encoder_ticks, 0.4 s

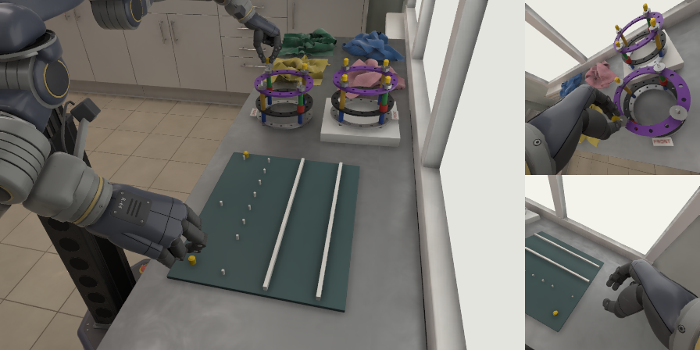R joints 95 63 -48 98 85 -96 3, 378 -452 231, 3 34 -94, 100 -9 0, 24, tips 15 27 125, 24 66 125, 7 67 125, -10 40 66, -22 39 60. L joints 85 88 -86 115 63 -68 49, 453 358 171, 0 0 -100, -97 -25 0, 6, tips 15 -34 124, 24 -54 125, 6 -56 126, -10 -43 56, -22 -42 51. Torso joints 653. Base. Camera 548 -823 641, -9 78 -62, 100 8 -4
3131,2761,1504,3158,3012,960,2077,24,15,27,125,24,66,125,7,67,125,-10,40,66,-22,39,60,3010,3049,1066,3352,2759,1270,2603,6,15,-34,124,24,-54,125,6,-56,126,-10,-43,56,-22,-42,51,653,0,0,2048

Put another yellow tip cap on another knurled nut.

3131,2761,1504,3158,3012,960,2077,24,15,27,124,24,67,125,6,67,125,-10,40,66,-21,39,60,3010,3040,1058,3357,2743,1275,2612,0,15,-43,122,23,-51,124,6,-50,123,-10,-43,56,-21,-42,51,653,0,0,2048
